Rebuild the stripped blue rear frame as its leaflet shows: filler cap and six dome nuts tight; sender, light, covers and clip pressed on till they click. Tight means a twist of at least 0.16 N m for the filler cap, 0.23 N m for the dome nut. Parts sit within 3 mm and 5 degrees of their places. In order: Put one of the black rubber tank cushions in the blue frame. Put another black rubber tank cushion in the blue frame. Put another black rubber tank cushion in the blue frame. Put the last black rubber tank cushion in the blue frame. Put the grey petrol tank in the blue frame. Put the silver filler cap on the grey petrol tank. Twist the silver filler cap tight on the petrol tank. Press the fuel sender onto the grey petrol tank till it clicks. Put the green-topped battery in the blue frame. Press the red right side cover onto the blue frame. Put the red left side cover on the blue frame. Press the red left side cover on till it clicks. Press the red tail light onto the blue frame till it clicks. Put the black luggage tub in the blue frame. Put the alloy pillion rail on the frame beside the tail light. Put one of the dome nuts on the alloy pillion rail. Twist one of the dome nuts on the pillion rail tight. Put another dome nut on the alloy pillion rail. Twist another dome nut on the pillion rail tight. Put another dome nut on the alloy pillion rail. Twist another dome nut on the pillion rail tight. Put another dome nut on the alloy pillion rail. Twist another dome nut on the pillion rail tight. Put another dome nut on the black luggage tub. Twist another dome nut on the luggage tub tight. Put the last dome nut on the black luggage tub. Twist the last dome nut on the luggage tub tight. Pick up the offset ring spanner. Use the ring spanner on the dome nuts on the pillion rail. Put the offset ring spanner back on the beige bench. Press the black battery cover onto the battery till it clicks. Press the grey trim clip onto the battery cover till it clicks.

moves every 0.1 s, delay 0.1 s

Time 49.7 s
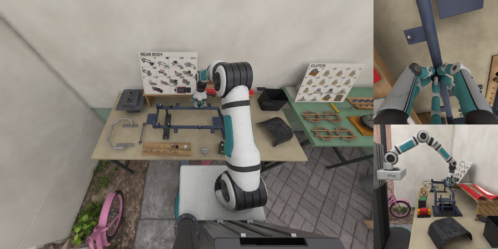C557 R525684417500600500408500461023t500483646i517494644m512516645r488517645l481494644e536564333 E500557

Rt500488501i511497502m506509501r494509501l489496502
Rm504506501r496506501
Rr498502501
Rr500500501l499500501
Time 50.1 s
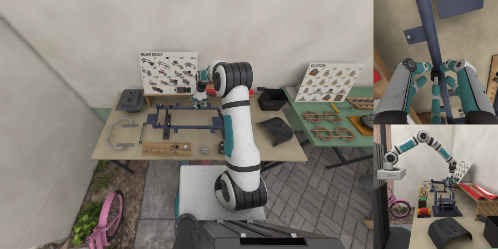C557 R525685417500600500408500461044t500471647i528491646m518524646r482525646l471490646e536564333 E500557

Rt500499500
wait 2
R501498499
R501496499
R501492499
R501485499
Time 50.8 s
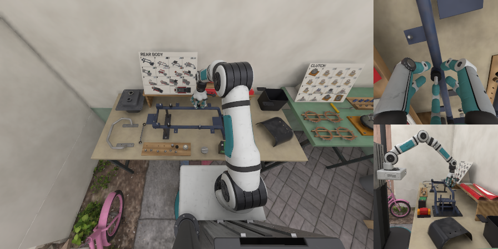C557 R525684417500600500408500461046t500469647i529491646m518525646r482525647l470490647e536564333 E500557

R501477499
R501478499
R501488499
hold
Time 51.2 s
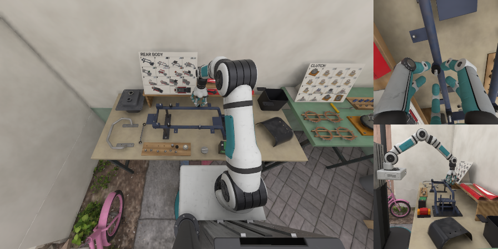C557 R525676417500600500408500461046t500469647i529491646m518525646r482525647l470490647e537560331 E500557

hold
R501499499
R497497492500502500500t500502500i499500501m499498501r501498500l502501500
R491493482500504500500t500504499i496501499m498497499r503496498l505502498
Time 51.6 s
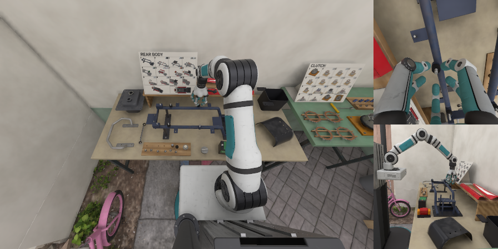C557 R525676417500600500408500461046t500469647i529491646m518525646r482525647l470490647e537560330 E500557

R483490469501507500500t500501500i499500500m500500501r501499500l501501500
R477489458501510500500m500499500l501500500
R473490451501511500500m500500501r499500501
R471491447501512500500
